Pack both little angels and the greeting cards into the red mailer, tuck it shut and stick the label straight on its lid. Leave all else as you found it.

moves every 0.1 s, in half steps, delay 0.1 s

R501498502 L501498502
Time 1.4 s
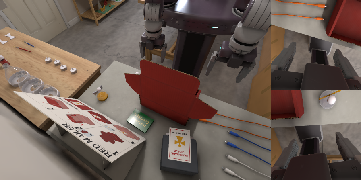C554 R512625389500600500408500540094e517499406 L574608341500600499409500541094e595494375

R501492502 L501492502
R501480502e500482500 L501480502e500482500
R501464502e499466498 L501464504e499466498
R501456502e499458498 L501456502e499456498
R501460502e499462496 L501460502e499460496
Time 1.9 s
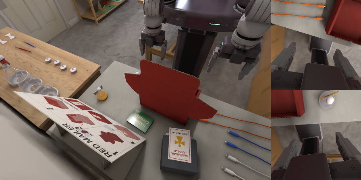C554 R512619389500600500408500540094e517495406 L574603341500600499409500541094e595490376

R502472501e498472494 L502472501e499472496
hold
hold
hold
hold
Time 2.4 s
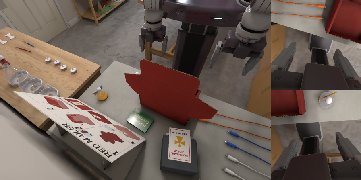C554 R512615389500600501408500540094e517490406 L574599341500600500409500541094e595484375

hold
B502500498
R501498502 L501498502 B512502488
B525504473
B535505462
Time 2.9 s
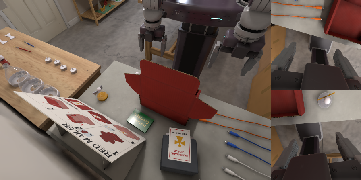C554 R510614389500600500410500543094e516489405 L571598339499600499410500543094e593484373

B536504461
B528503470
B514502485
hold
hold
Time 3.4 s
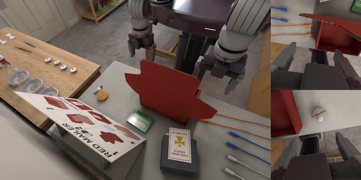C554 R499615380501600501414500552094e508489398 L555599325500600500414500552094e581484358

hold
hold
hold
hold
hold
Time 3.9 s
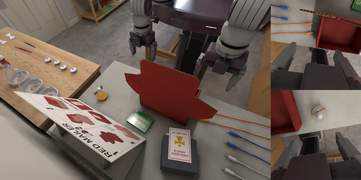C554 R500615381500600501414500551094e508489398 L556599326500600500414500552094e581484358

hold
R490500498500504500500
R470502487502508499491
R442506473500514500500
R419508459498518501484 L499500498
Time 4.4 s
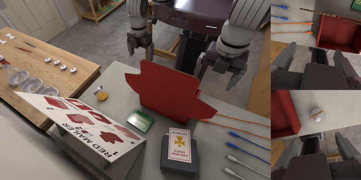C554 R496615380501600501416500555085e506490397 L556598327499600500414500552094e581484358

R407510455498516501500
R400510454499514503492
R397510453499510503500
R399510452499508503492
R398510450499506503500
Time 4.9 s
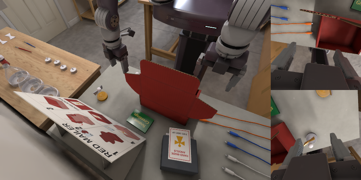C554 R470618367501600500424501565060e492498394 L556598326500600499414500552094e581484358

R399510452499506503494
R407510455
R418508461499504503500
R442504473499504503500
R465502485
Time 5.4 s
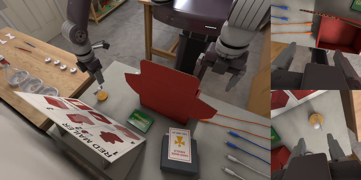C554 R445622355501600500427500569054e479512390 L556598326500600500414500552094e581484358

R486500493
R497498497499500503497
hold
hold
hold
hold
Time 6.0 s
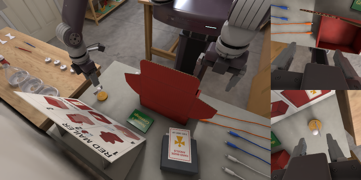C554 R442622353500600500428500569051e477515389 L556598326500600500414500552094e581484358

hold
hold
R503496503
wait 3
R505508502500500500497
R507520506
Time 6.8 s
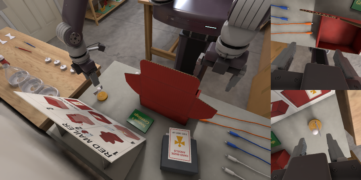C554 R442622354500600500428500569051e477515389 L556598326500600500414500552094e581484358

R508542508
R507556506500500500487
R505560502
R503550501
R503536501
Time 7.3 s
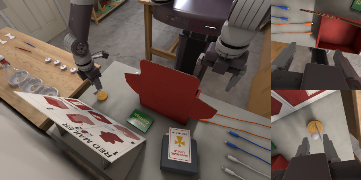C554 R443633355500600500428500569035e475523387 L556598326500600500414500552094e581484358

R503520501498500501493
R503510501
R502504504498500501484
hold
hold
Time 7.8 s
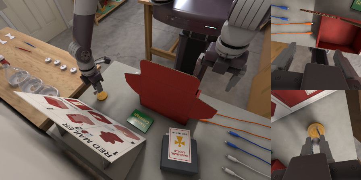C554 R444640355500600499428500569020e474527386 L556598326500600500414500552094e581484358

hold
hold
R503500501501500502490
hold
hold
hold
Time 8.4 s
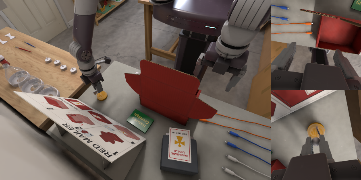C554 R444639355499600499428500569019e474527386 L556598326500600500414500552094e581484358

R501490502
R503478501
R510454502500498500500
R526436509
R556432519502494499500
R586436528502488499500
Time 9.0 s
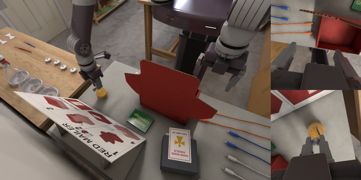C554 R446631355499600499427500569019e477519388 L556598326500600500414500552094e581484358

R603442532502484499500
R610444529501480497500
R612446523501478497500
R615448518501474497500
R617456508501470497500
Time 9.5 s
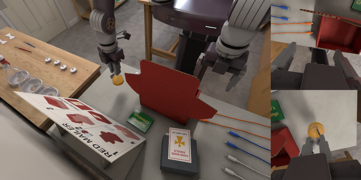C554 R472616362498600499418499557019e493498392 L556598326500600500414500552094e581484358

R618468497502466499500
R621486483501462497500
R619502473501460497500
R610514468501462497500
R597518467500466496500
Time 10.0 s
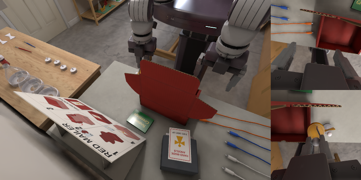C554 R503610359498600500404498528019e513491392 L556598326500600500414500552094e581484358

R570516476498476496500
R544510485499486498500
R521506493499492498500
hold
hold
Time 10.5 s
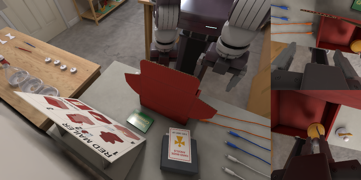C554 R519613353500600500400500508019e522494387 L556598326500600500414500552094e581484358

hold
hold
hold
R501510502
R499524503
R499546503
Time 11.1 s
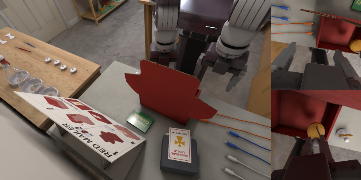C554 R519614353500600500400500508019e522495386 L556598326500600500414500552094e581484358

R499566503
R499572503
R501568502
R501558502
R501546502
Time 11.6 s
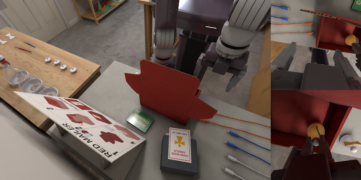C554 R519631353500600500400500508019e521508377 L556598326500600500414500552094e581484358

R500530504
R501516502
R501506502
hold
hold
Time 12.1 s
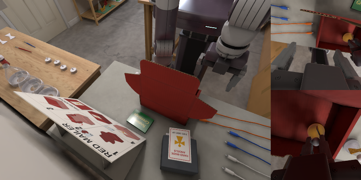C554 R519639353500600500400500508019e521514374 L556598326500600500414500552094e581484358

hold
hold
R499500503
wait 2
R499500503501500502515
hold
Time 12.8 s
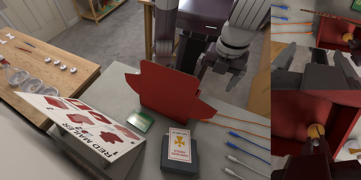C554 R519639353500600500400500508019e520514374 L556598326500600500414500552094e581484358

hold
hold
R501494502
R501484502
R499466503
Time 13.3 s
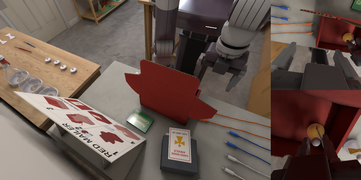C554 R518638353500600500400500508034e521514374 L556598326500600500414500552094e581484358

R498444505
R485426511497496499505
R463412520496492495500
R445406528496488495509
R437404531494488496500
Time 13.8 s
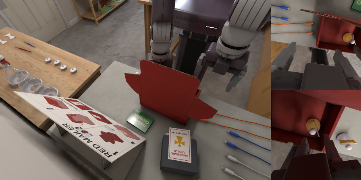C554 R515623355501600498400501505039e518500383 L556598326499600500414500552094e581484358

R432406523494486496506 L499498503
R425410508494484496500
R421422484495480498507
R418438457495476498500
R419458433495474498505
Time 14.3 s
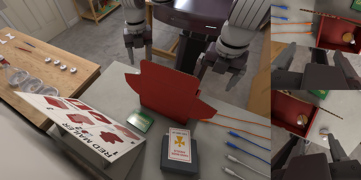C554 R496599358506599491401505490058e509485401 L556598327500600500414500552094e581484358

R424474415497474497500
R436498408496468495507
R446522406494460496500
R465552415490454498507
R487582434487450499500
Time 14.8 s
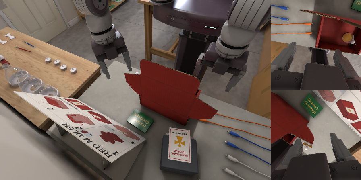C554 R477595335513599491408509462070e497496390 L556598326500600499414500552094e581484358

R506602454487448499507
R520612472485448500500
R530610485485452500504
R533600495487460501500
R529580501489470500500
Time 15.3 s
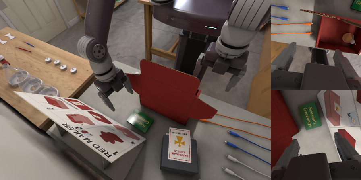C554 R479621324520597488435504424088e492519377 L556598326500600499414500552094e581484358

R519554503492480501500
R511530504494488502500
hold
R503500501498500501503
hold
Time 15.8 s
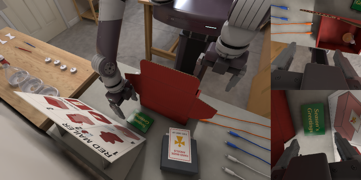C554 R483634324522597487450500414088e492527374 L556598326500600500414500552094e581484358

hold
hold
hold
R506510504500506500500
R512524503500510500500
R518546501500512500500
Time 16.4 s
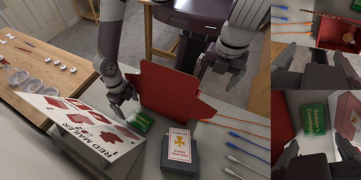C554 R484636324521597486447499415091e492528374 L556598326500600500414500552094e581484358

R521562498500512500500
R520564496
R515554494
R509538496
R506522498497500499494
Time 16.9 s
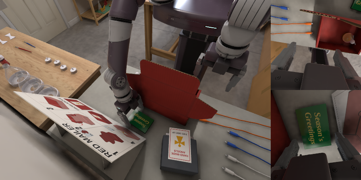C554 R488651323521597485442500419091e494539371 L556598326500600500414500552094e581484358

R504508498
R503504501500500500481
hold
R501500502
hold
R501500502500500500493
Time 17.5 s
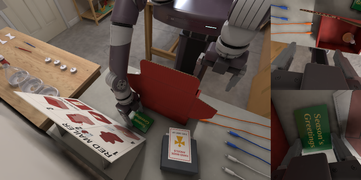C554 R489653322521596484442500419072e494542370 L556598326500600500414500552094e581484358

R501500502500500500504
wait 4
R499490503
R496478506
R489454509501504502500
R478432510503512501500
R458416509508528499500
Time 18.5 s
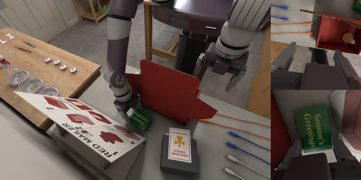C554 R487647323520597484440499420072e494538371 L556598326500600500414500552094e581484358

R440408507510546498500
R428408514511562500500
R421418528512570502500
R422438547511572504500
R429460563508572508500
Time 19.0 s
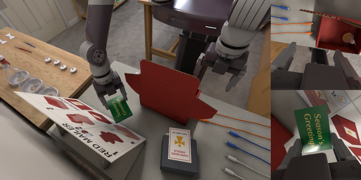C554 R469625327512598483409504460072e489520378 L556598326500600500414500552094e581484358

R436480573504572509500
R443494579500570511500
R452504575498566512500e485472526 Le500502500
R460510569498560510500
R474508551499544507500
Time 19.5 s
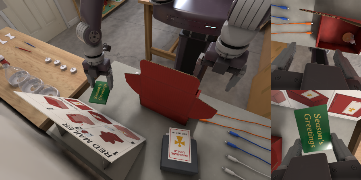C554 R453622346493598483403496522072e485509388 L556598327500600500414500552094e581484358

R484504533501526506500
R495502518500512504500
hold
hold
hold
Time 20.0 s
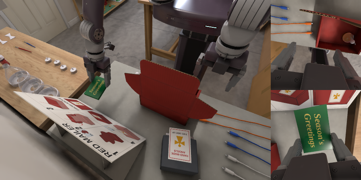C554 R450623352486598484408493538072e483508390 L556598326500600500414500552094e581484358

B496501500
B485502500
B471504501
B457506502
B448507502
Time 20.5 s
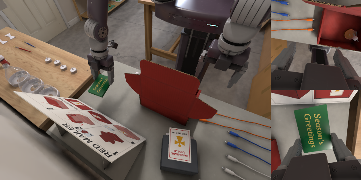C554 R455624358486598484408494538072e487508395 L561599332500600500414500551094e585484364

B445508501
B448507501
B457506501
B470504501
B486502501
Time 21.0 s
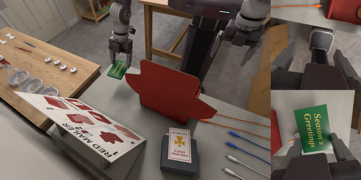C554 R473623379486598483408493538072e504508416 L579598355499600499414500551094e602485384

hold
hold
hold
hold
R505494507
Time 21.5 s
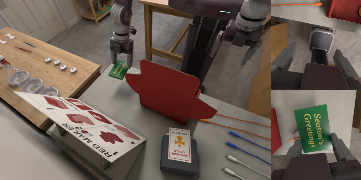C554 R473624379486598484408493538072e507508418 L579599354500600500414500551094e605484387

hold
hold
hold
hold
R516498496500498500500 L495496489498510501496
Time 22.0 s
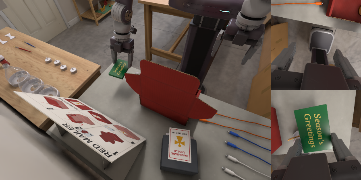C554 R474623380486598484408493538072e507508418 L580598355500600500414500551094e605484387

R535496490500496500500 L486492473499524503485
R562496478502496499500 L472488449497544503500
R586496466503500497500 L459486428495562504488
R599496458503504497500 L453484415493572505500
R607498455500508496500 L452482412492576506488
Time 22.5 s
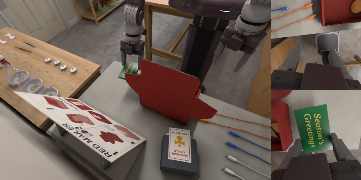C554 R488623374487598485407494537072e514507414 L572596342497600498439500579067e603487382

R611500455498508496500 L450482413490578507500
R609502456497508497500 L449484415489578505488
R606504448495510498500 L449490415486576504500
R601506442492510497500 L450496417486576504490
R597508433490512498500 L451500421486572504500
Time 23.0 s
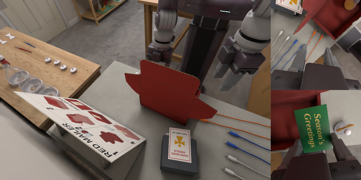C554 R516624360487598484411496545072e532508407 L558592319491599494506507600033e597497372

R589508428490512498500 L456500432488564503497
R581506429490508498500 L468500450490546502500
R569504436493504499500 L481500471492528501500
R548502454 L491500489494514500500
R528500473496498500500
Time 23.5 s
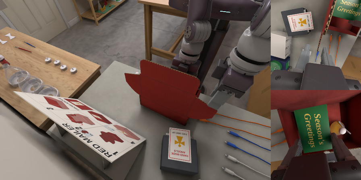C554 R537626342486597479414499551072e546516400 L550593304487599492548514586030e593509363

R512498488
hold
hold
hold
hold
hold
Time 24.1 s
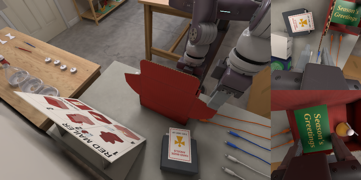C554 R540626339487597478414500551072e548518398 L549593304486599491549515586030e593509363

L500496504
L500494506
hold
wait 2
R498510501
R496526500
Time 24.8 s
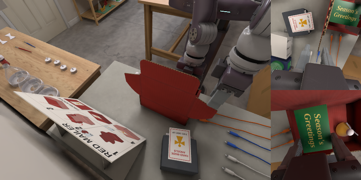C554 R540626339487597478414500551072e548518398 L549593305486599491549515586030e593508363

R496550500500502500500
R496568500
R496574500
R496570502
R499560503
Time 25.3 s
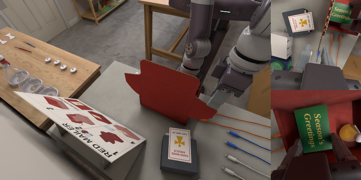C554 R539641338487597479414500551072e548530394 L549593305486599491549515586030e593508363

R500548504
R501532502
R501518502
hold
R500500504
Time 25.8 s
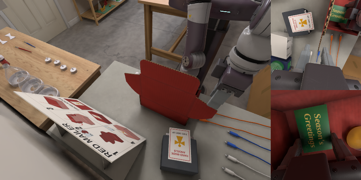C554 R539652338487597478414500551072e548540393 L549592305486599491549515586030e593508363

hold
hold
R499500503500500500511
hold
hold
